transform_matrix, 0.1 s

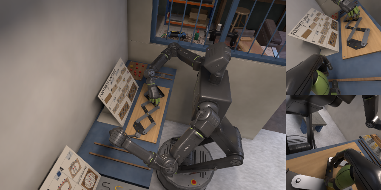R 352 -94 837, -1 0 -100, -54 84 0, 36, tips 21 20 125, 24 72 125, 6 71 125, -10 40 66, -22 39 60. L 489 339 921, 0 0 -100, -38 93 0, 18, tips 17 -24 106, 17 -70 108, 6 -43 74, -10 -40 66, -21 -39 60. Base. Camera 270 936 1950, 12 -69 -71, -98 -21 4
right matrix: -0.842 -0.540 -0.006 0.352 -0.540 0.842 -0.002 -0.094 0.006 0.001 -1.000 0.837; gripper: 0.036; thumb: 0.021 0.020 0.125; index: 0.024 0.072 0.125; middle: 0.006 0.071 0.125; ring: -0.010 0.040 0.066; little: -0.022 0.039 0.060
left matrix: -0.927 -0.376 -0.004 0.489 -0.376 0.927 0.000 0.339 0.004 0.002 -1.000 0.921; gripper: 0.018; thumb: 0.017 -0.024 0.106; index: 0.017 -0.070 0.108; middle: 0.006 -0.043 0.074; ring: -0.010 -0.040 0.066; little: -0.021 -0.039 0.060
base: 0.000 0.000 0.000

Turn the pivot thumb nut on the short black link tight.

right matrix: -0.841 -0.540 -0.002 0.372 -0.540 0.841 0.001 -0.083 0.001 0.002 -1.000 0.838; gripper: 0.033; thumb: 0.015 0.023 0.124; index: 0.024 0.071 0.125; little: -0.021 0.039 0.060
left matrix: -0.927 -0.376 -0.004 0.489 -0.376 0.927 -0.002 0.339 0.005 0.000 -1.000 0.920; thumb: 0.016 -0.023 0.106; index: 0.017 -0.071 0.108; ring: -0.010 -0.040 0.065
